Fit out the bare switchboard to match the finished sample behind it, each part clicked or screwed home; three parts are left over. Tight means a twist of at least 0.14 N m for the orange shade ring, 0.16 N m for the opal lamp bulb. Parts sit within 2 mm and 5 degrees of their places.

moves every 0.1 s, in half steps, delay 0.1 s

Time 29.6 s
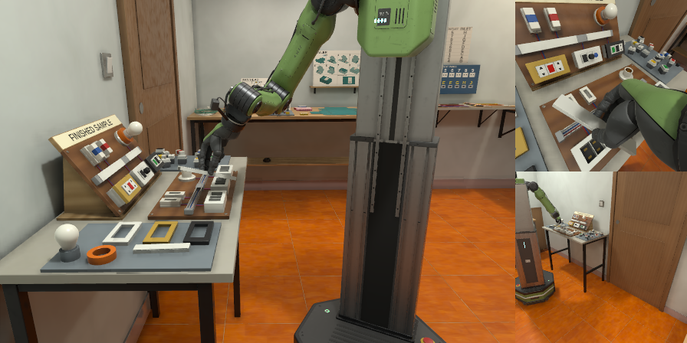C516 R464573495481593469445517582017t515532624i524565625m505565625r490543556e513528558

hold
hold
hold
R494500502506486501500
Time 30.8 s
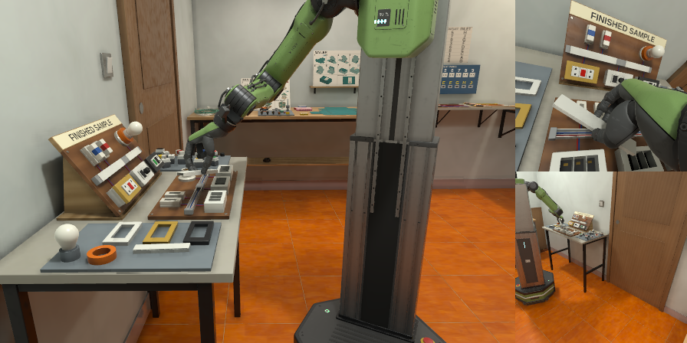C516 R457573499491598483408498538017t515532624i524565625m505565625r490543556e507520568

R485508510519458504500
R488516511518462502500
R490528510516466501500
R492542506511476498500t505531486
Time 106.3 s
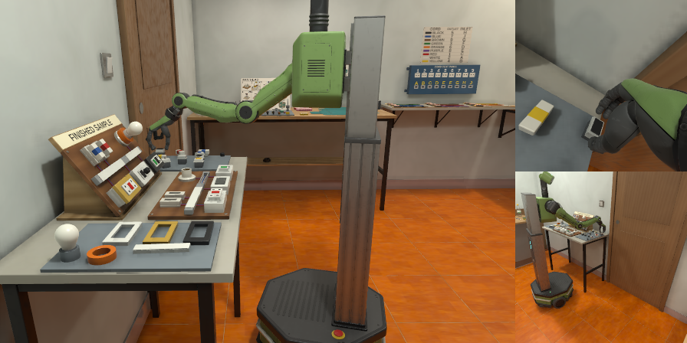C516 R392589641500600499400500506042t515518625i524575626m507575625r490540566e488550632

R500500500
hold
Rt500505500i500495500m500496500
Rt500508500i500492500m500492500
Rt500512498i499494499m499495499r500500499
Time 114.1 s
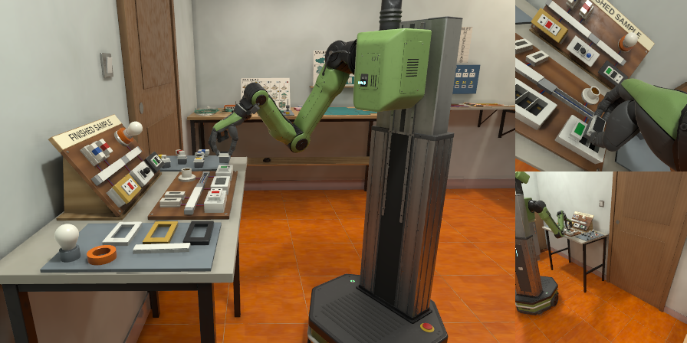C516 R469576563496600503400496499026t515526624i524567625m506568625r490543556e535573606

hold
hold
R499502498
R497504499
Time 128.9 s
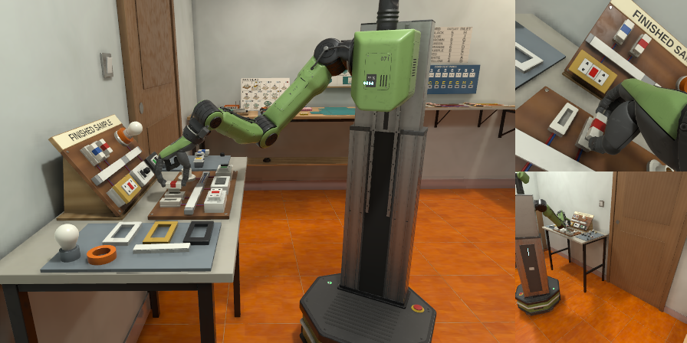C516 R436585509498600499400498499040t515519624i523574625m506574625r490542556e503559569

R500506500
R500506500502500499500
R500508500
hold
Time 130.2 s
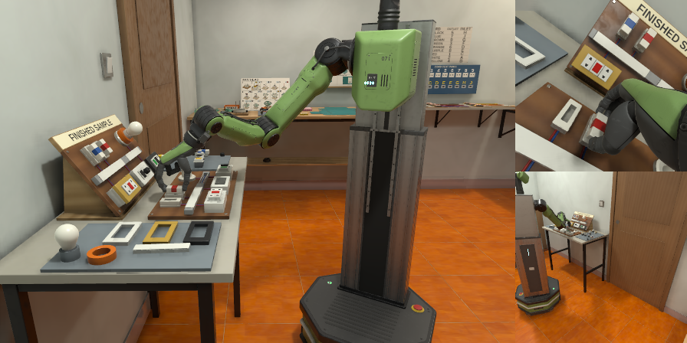C516 R436589509498600498400498499040t514519624i523573625m506574625r490542556e504560569

hold
R499518503
R499508503
R499500503502500499500
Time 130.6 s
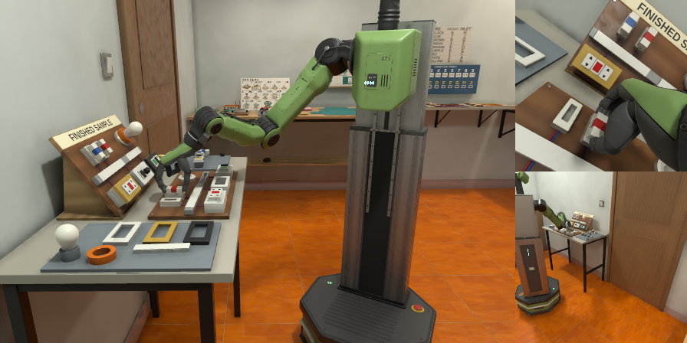C516 R437589509498600498400498499040t514519624i523574625m505574625r490542556e504560569

R499494503
hold
hold
R500498500t502522496i499489498m500489497r500501499
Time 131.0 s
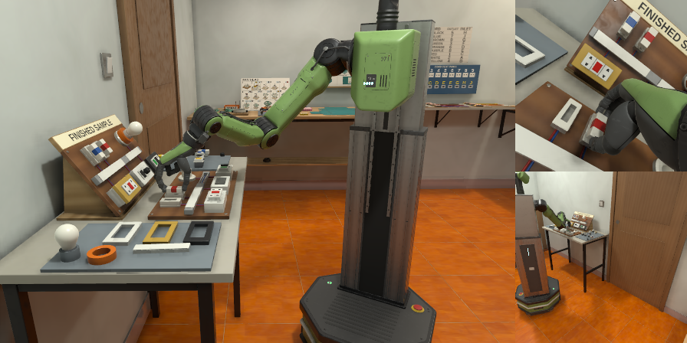C516 R437589509499600499400499499040t514519624i523574625m506574625r490542556e503560569

R500500500500500500500t501507499i500496499m500496499r500501500
R500498500t500499500i500501500m500501500r500499500
R500492500t500498500i500502500m500502500r500499501
R500466500501500502500t500497500i500503500m500503500
R501438497502500503500t500497500i500504500m500504500
R505426479501494502500t501494500i500506500m500506500r500499504
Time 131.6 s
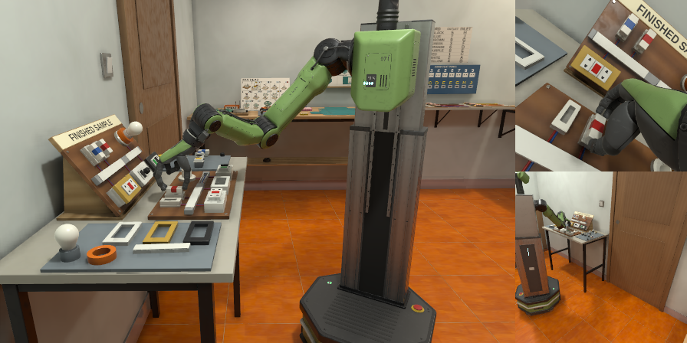C516 R436586509499600499400499499046t514516624i523576625m506577626r490542557e503559568

R512432458499488498500t501496500r500499505
R521456425498476497500r500498506
R529482398495466496500r500499505
R535496384495460496500r500500504
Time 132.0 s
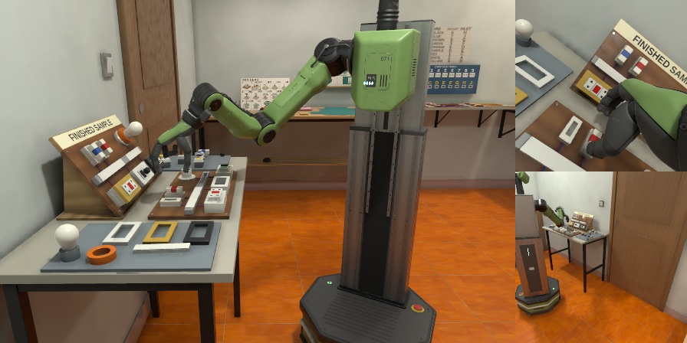C516 R439572500499600498401499489056t515511624i523582625m506582625r490541562e501556560

R536498383496458498500
R539498384498456501500r500500501
R541498382499456503500
R542498384501456502500
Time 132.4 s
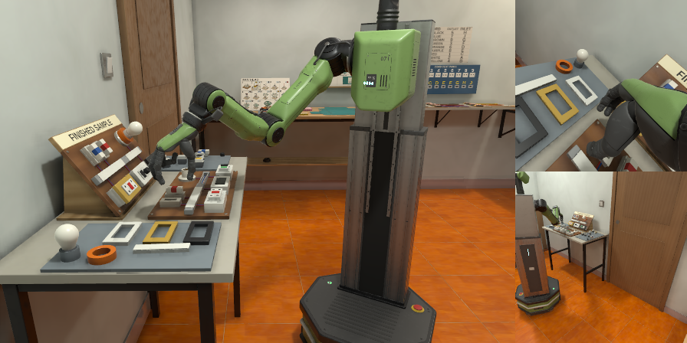C516 R447572475502600497409500459057t515511624i524582625m506583625r490540566e507553542

R542498391504456502500
R536498410505464504500
R528500435503472505500
R517500464502484503500
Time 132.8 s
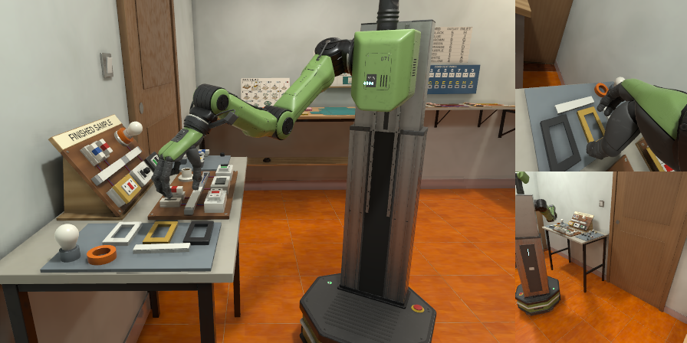C516 R455571452501600500426501433057t515511624i524582625m506583625r490540566e512544527

hold
hold
hold
hold
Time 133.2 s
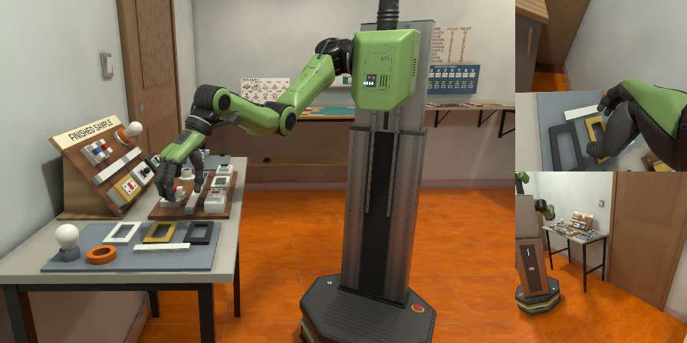C516 R457571448499600501431500428057t515511624i524582625m506583625r490540566e513541524

B499500499
B492500495
B478500486
B464501476
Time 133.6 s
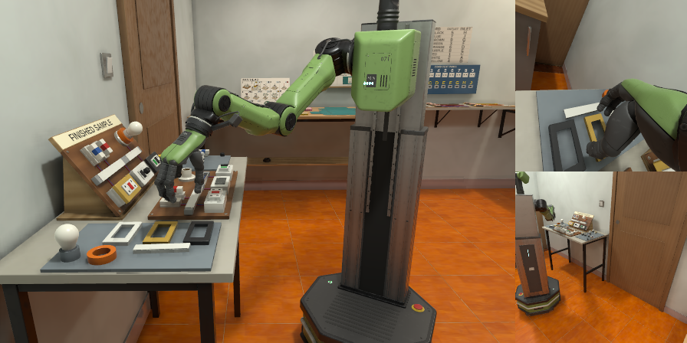C516 R457572450499600501430501428057t515511624i524582625m506583625r490540566e513541525

B452501468
R502494506 B445502465
R501498502 B443502463
B445502465
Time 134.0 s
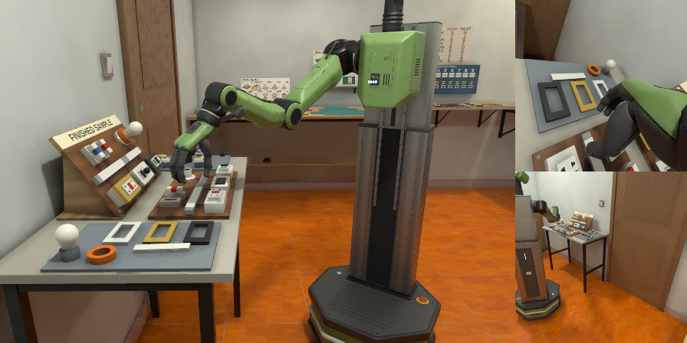C516 R457571484499600501424500436057t515511624i524582625m506583625r490540566e520541550

B452501470
B463501477
R498502494500500500500 B477501486
R498506494 B491500494
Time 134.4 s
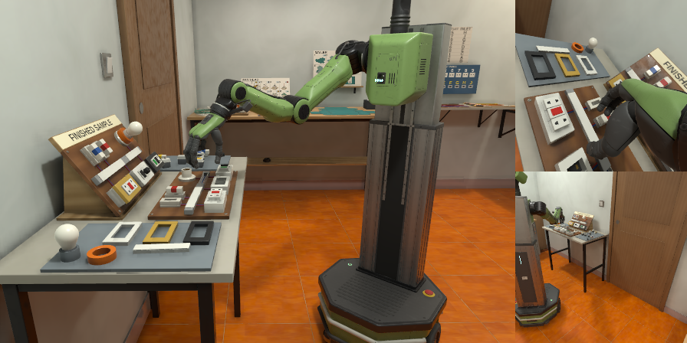C516 R461570514499600501418500442057t515511624i524582625m506583625r490540566e529542576

R497506492 B500500493
B502500482
R499498503 B501500467
R500496507 B500500455
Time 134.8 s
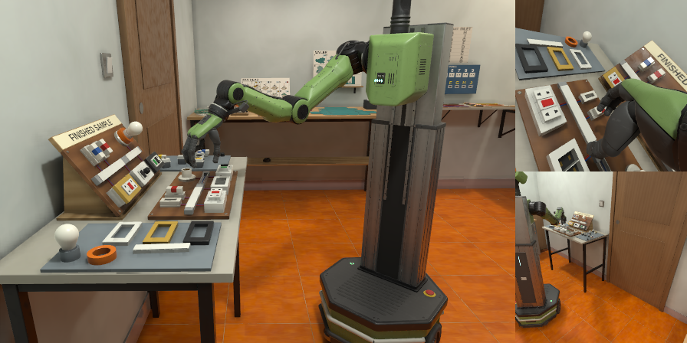C516 R457572520499600501416500446057t515511624i524582625m506583625r490540566e530542581

R499498506 B499500445
B500500437
B500500431
R501500502 B500500426
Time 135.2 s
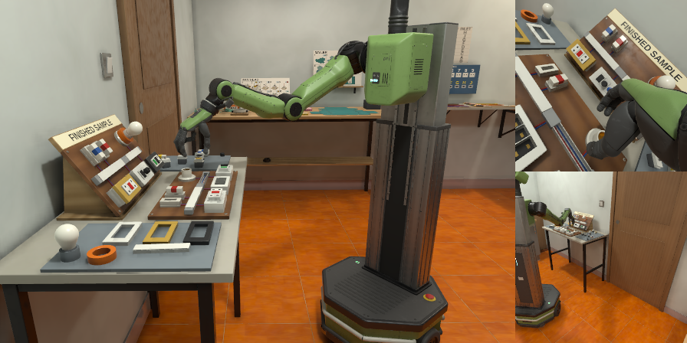C516 R444571552499600501408500461057t515511624i524582625m506583625r490540566e527542598

B500500423
B500500423
B500500426
B500500431
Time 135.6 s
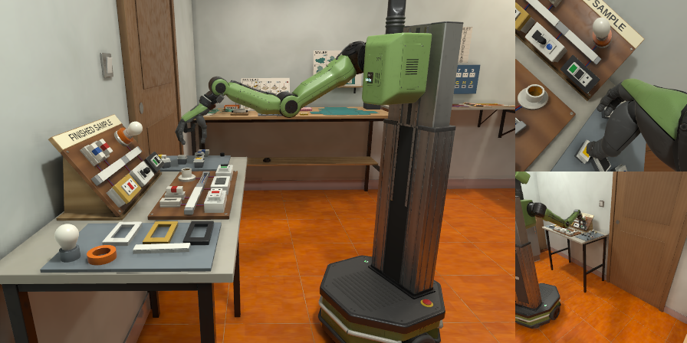C516 R437571597500600501401500484057t515511624i524582625m506583625r490540566e527542622

B500500438
B500500446
R499500498 B500500455
B500500466
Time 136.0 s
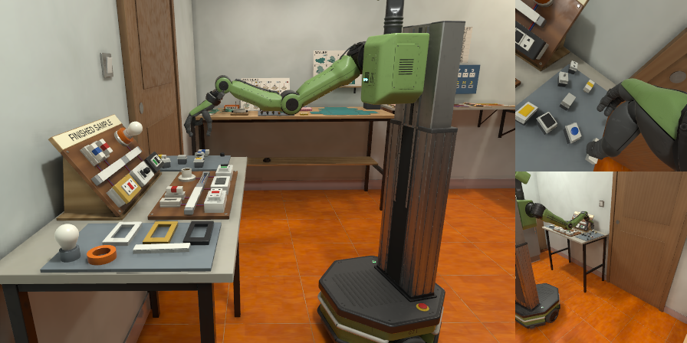C516 R438571633500600501400500502057t515511624i524582625m506583625r490540566e531542642

B500500480
R501500497 B500500492
hold
hold
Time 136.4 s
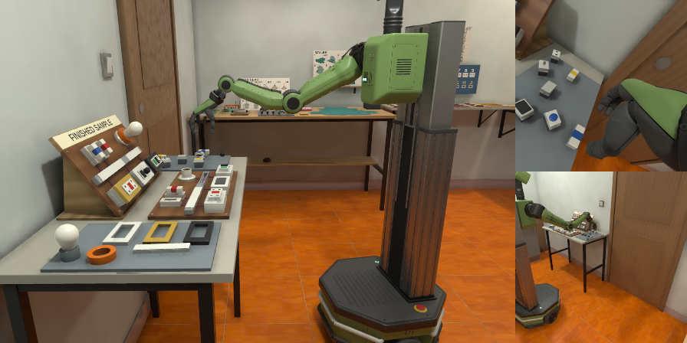C516 R439571642500600501400500507057t515511624i524582625m506583625r490540566e534542649

R500500500
hold
hold
R501532494
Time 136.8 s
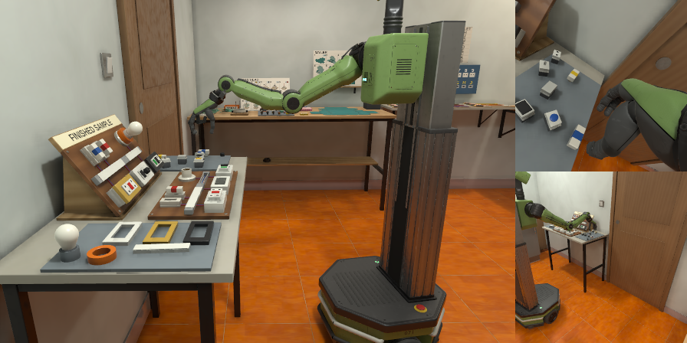C516 R439571642500600501400500507057t515511624i524582625m506583625r490540566e534542648

R500566490498498501500
R500580493
R499574496
R501558497
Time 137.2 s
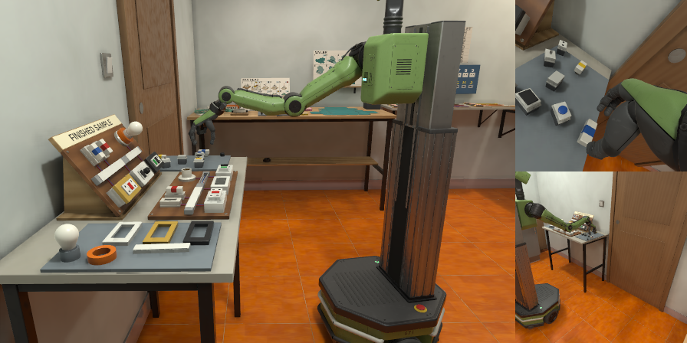C516 R439585641500600500400500506057t515511624i524582625m506583625r490540566e536545648

R502536499500500500500
R500516500
R500506500
hold
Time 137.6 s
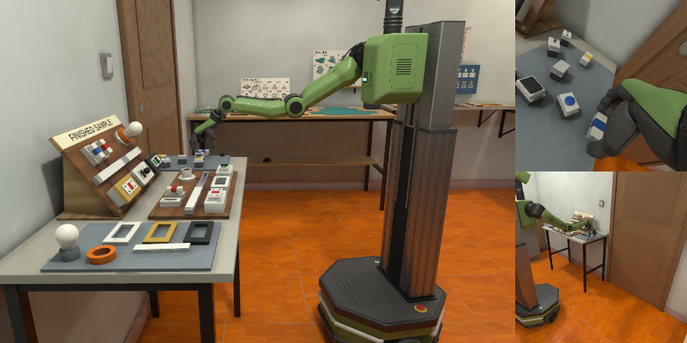C516 R439591640500600500400500505057t515511624i524582625m506583625r490540566e536546647

hold
R500498500
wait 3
R499498503
hold
R500500500
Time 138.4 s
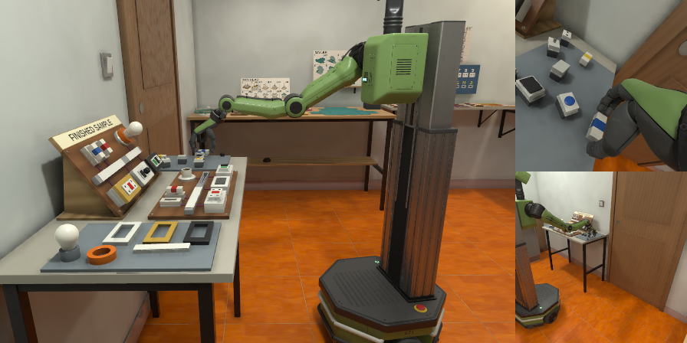C516 R439591641500600500400500506057t515511624i524582625m506583625r490540566e536546648

hold
Rt500506500i500495500m501495500
hold
Ri500495500m500495500
Rt500504500i500495500m500495500
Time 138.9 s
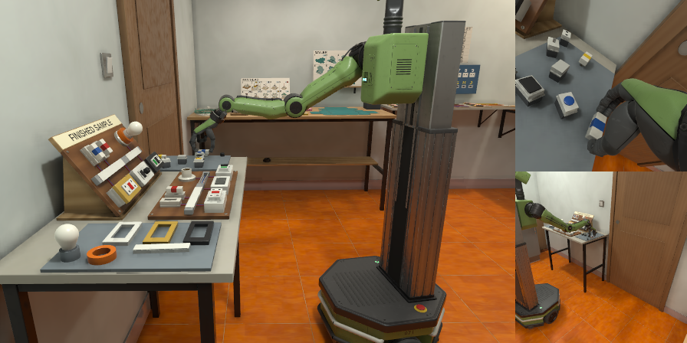C516 R439591641500600500400500506047t515516624i523578626m507578626r490540566e536546648

Rt500504500i500495500m500495500
Rt500499500i500498500m500494500
Rt501509499i500496499m500496498r500500499
Rt501521496i499491498m499492497r500500497
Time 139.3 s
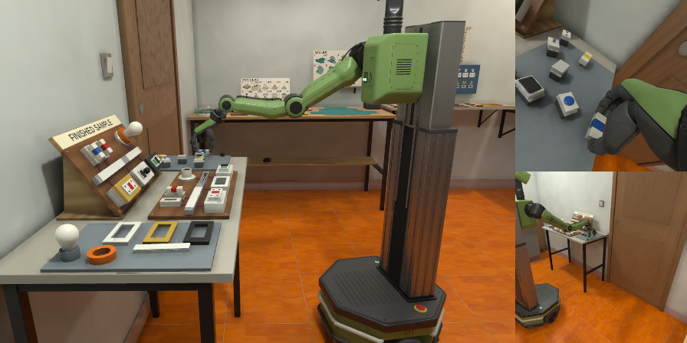C516 R439591641500600500400500506044t515515624i524575626m506574626r490540566e536546648

Rt502531492i499487497m499489495
Rt502528493m500488496r500500497
R500482500t502529493i499485497m500486496r500500497
R497450499
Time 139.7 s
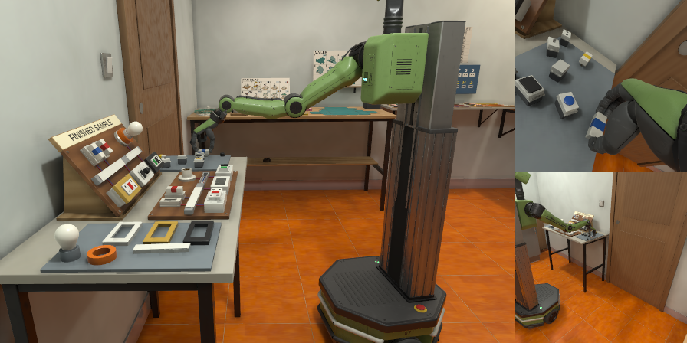C516 R439591641500600500400500506040t515519624i524574625m506574625r490540562e536546648

R504424499501500504500r500500497
R517414500502498511500
R534432503504496517500t503529492r500501497
R552462505504496524500
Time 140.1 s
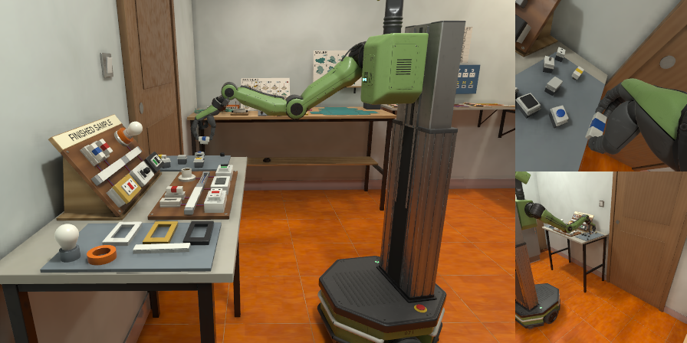C516 R441575641494600501400494505040t515519624i524574625m507574625r490540559e537547648

R553488503504496519500
R527498501501498509500r500501499
hold
R499502498500500500500
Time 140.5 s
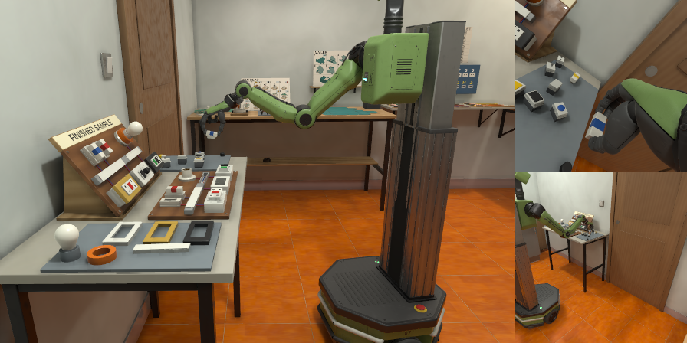C516 R449572642483598503402482503040t515519624i524574625m507574625r490542557e547558652

Rr499501499
hold
hold
R499500498
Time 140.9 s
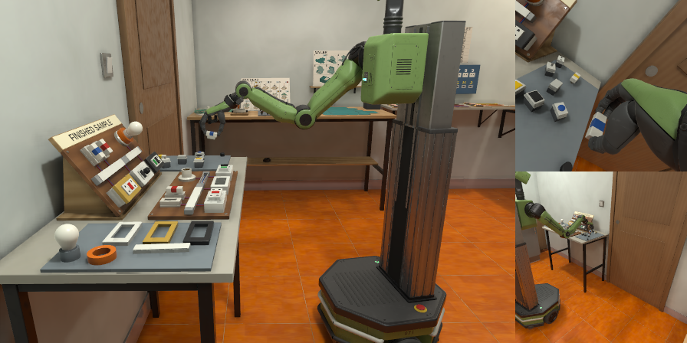C516 R449572642483598503402483502040t515519624i524574625m507574625r489543556e547559652

B502500504
B506500513
B510500524
R498502497 B514500533
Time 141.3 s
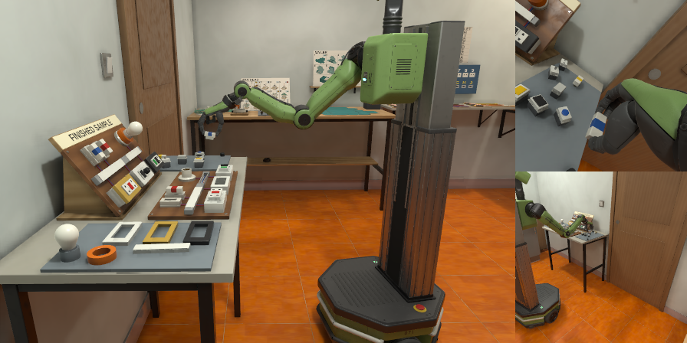C516 R446572637482598502402482500040t515519624i524574625m507574625r489543556e545558650

B517501542
R499500498 B521501550
B524501556
R498500497 B527502563
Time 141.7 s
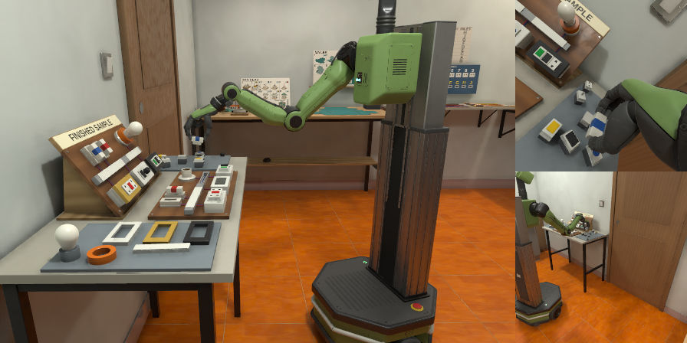C516 R436572610482598500402482487040t515519624i524574625m507574625r489543556e534558637

B529502569
B531502573
R502500499 B533502575
B534503579
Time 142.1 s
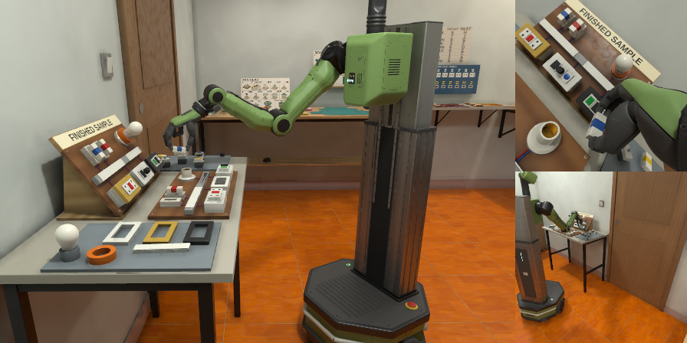C516 R428572564483598496408483466040t515519624i524574625m507574625r489543556e518558613

B534503581
B534503579
R502498499t504529492i498485497 B534503577
B533502575
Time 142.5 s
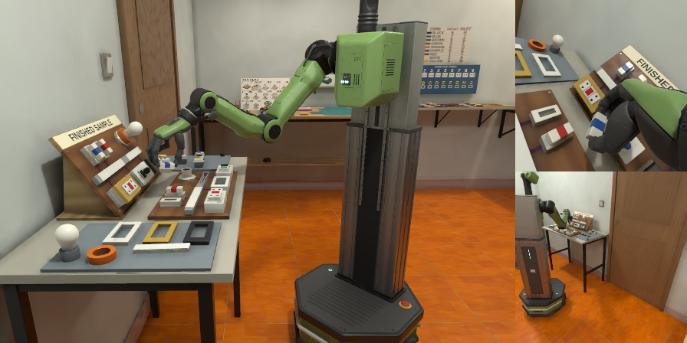C516 R431572511484598492419483444040t515519624i524574625m507574625r489543556e506558581

B531502572
B529502569
B527502564
B524502557
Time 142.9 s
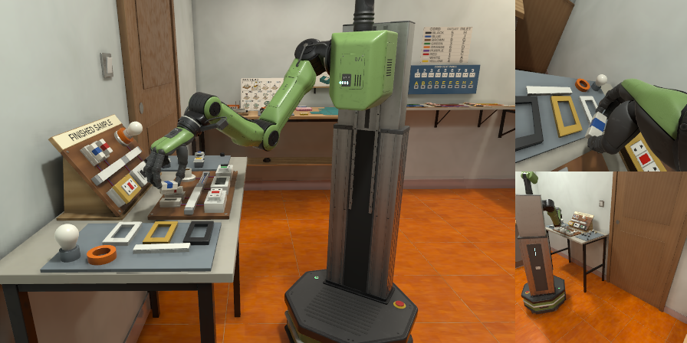C516 R444572466487598489433483428040t516519624i524574625m506574625r489543556e502558550

B521502548
R499498503 B518501540
B514501532
B510501524
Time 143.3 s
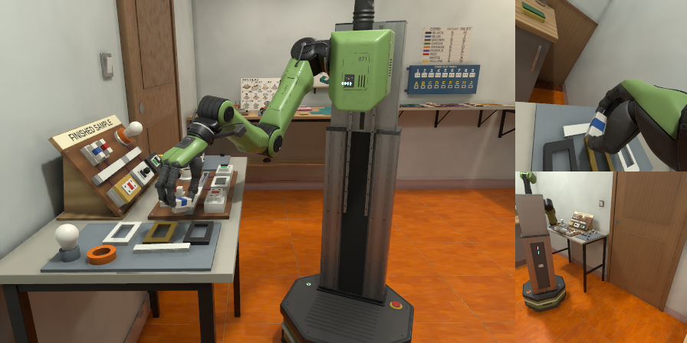C516 R457572439488598487443483419040t516519624i524574625m506574625r489543556e504558528

R502498503 B506501515
R501498504
hold
hold
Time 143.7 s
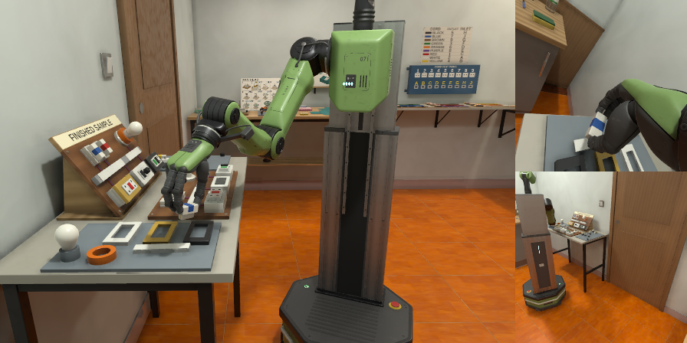C516 R461572433488598487446483418040t516519624i524574625m506574625r489543556e505558522

hold
Rt501529492
hold
hold
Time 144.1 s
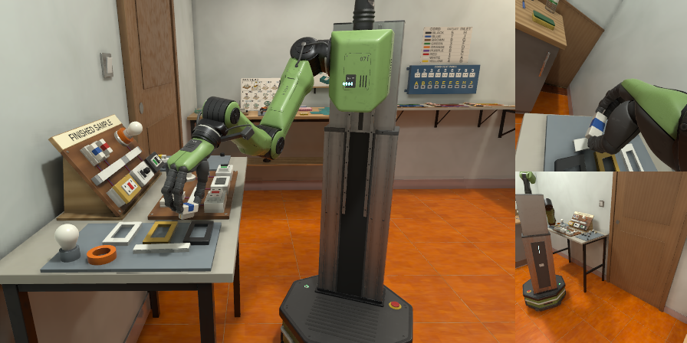C516 R461572433488598487446483417040t516519624i524574625m506574625r489543556e505558522

R488498528500514493500 B500500500
R475500559501528487500
R461500585501540484500
R452500600503548483500
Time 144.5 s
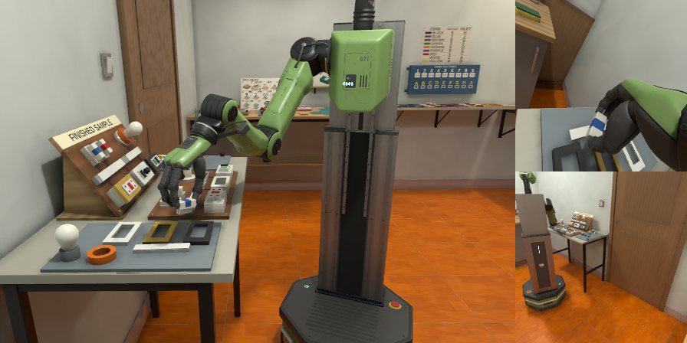C516 R458572441493599488434487426040t515519624i524574625m506574625r489543556e502560525

R450500607504552485500
R452500608504552488500
R452500610506552491500
R452500610507550495500
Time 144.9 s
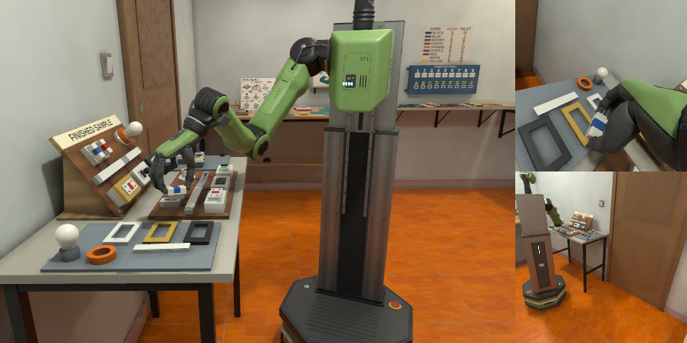C516 R448572464499600491410496456040t515519624i524574625m506574625r489543556e493562538

R452500610508550497500
R455504608509548499500
R466520591508538502500
R475538570506528501500
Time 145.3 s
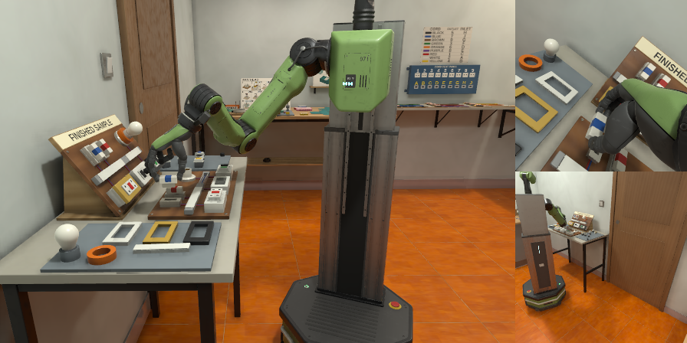C516 R438573487499600497400498490040t515519624i524574625m506574625r489543556e484560552

R485550542503516501500
R494550516
R498530504502500499500
R500508500
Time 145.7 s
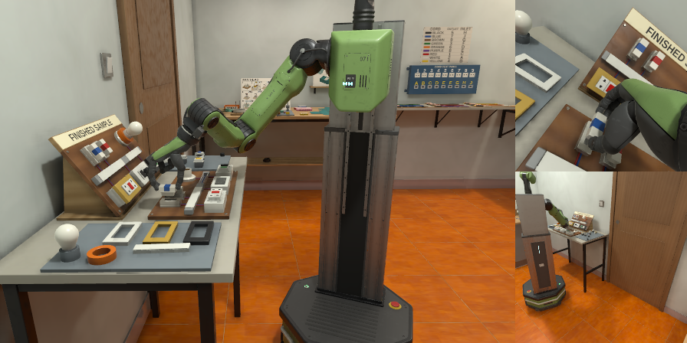C516 R436583494498600498400498500040t515519624i524574625m506574625r489543556e484562561

hold
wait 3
R502502499
hold
hold
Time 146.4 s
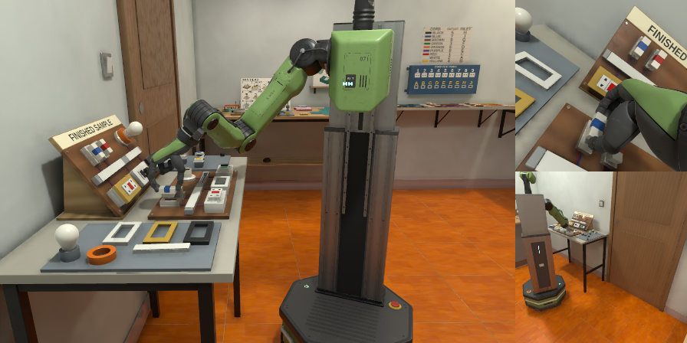C516 R436584494499600499400499500040t515519624i524574625m506574625r489543556e484562561

hold
R505502504
R507504507
R505502507
hold
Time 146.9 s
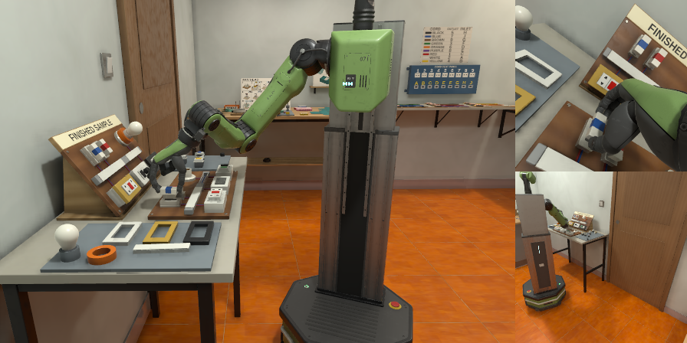C516 R436584495499600499400499500040t515519624i524574625m506574625r489543556e484563562

Rt503529492m499487497
hold
hold
R502502499502500499500
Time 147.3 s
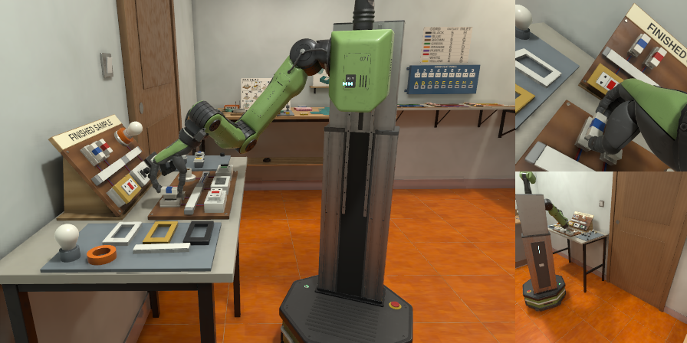C516 R436584495498600499400498500040t515519624i524574626m506574626r489543556e484563563

R502504499
R500506500
R500506500
R500506500
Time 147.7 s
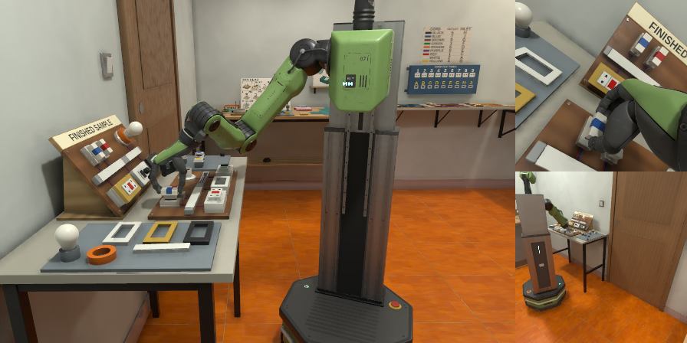C516 R437585495499600500400499500040t515519624i523574626m506574626r489543556e484563562

R500508500
R502508499500500500500
R502508499
R500506500
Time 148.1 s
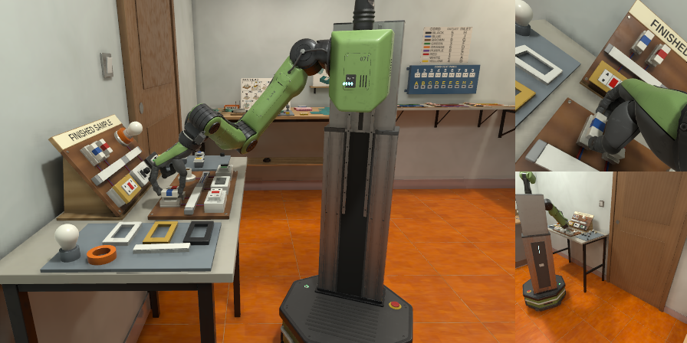C516 R437587495499600499400499500040t515519624i523574626m506574626r489543556e485563563

R500504500500500500500
hold
hold
R500514500
R501524502
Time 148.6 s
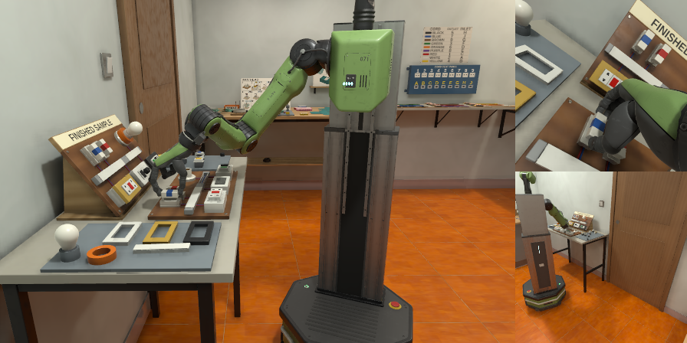C516 R437587495499600499400499500040t515519624i523574626m506574626r489543556e485563563

R501528502499500498500
R498532501
R498530501
Rt503528492m500486495
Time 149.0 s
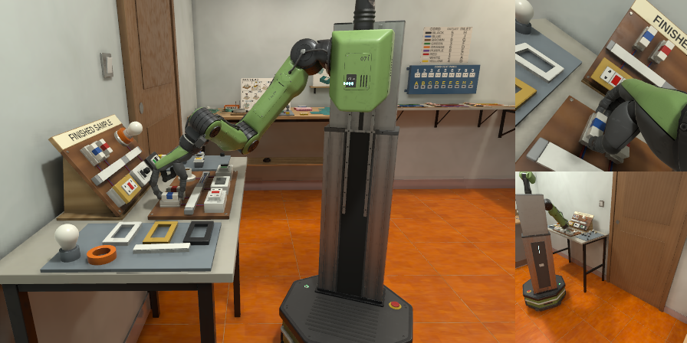C516 R437589495499600498400499499040t515519624i523574625m506574625r489543556e486564564

R498516501
R501506502
R501500502
R500496500502500499500
